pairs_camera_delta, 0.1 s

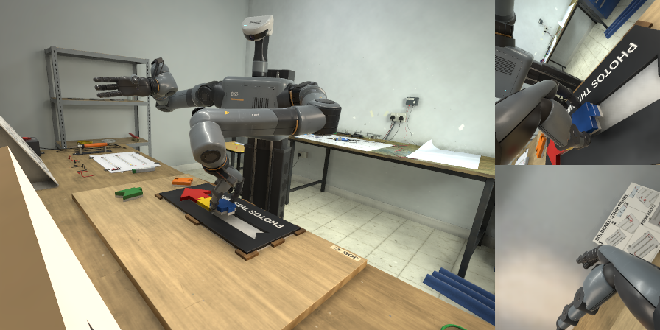R -412 -261 862, 2 28 -96, -100 8 0, 96, tips 17 -13 122, 29 106 124, 6 107 125, -18 107 121. L -67 101 759, -30 83 48, -62 21 -76, 29, tips 17 -13 124, 26 -73 125, 6 -45 63, -14 -43 56. Base. Camera 1209, 6 -96 -26

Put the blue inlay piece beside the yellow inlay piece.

R: position x=+0 y=+0 z=+0 | L: position x=-1 y=+4 z=+1 rotation rx=-0.1 ry=+0.0 rz=+0.0 grip=-15 thumb thumb_x=+2 thumb_y=-15 thumb_z=-2 index index_x=-1 index_y=+15 index_z=-3 middle middle_x=+0 middle_y=+0 middle_z=+0 ring ring_x=+0 ring_y=+0 ring_z=+0 | base forward=+0 left=+0 turn_left=+0.0
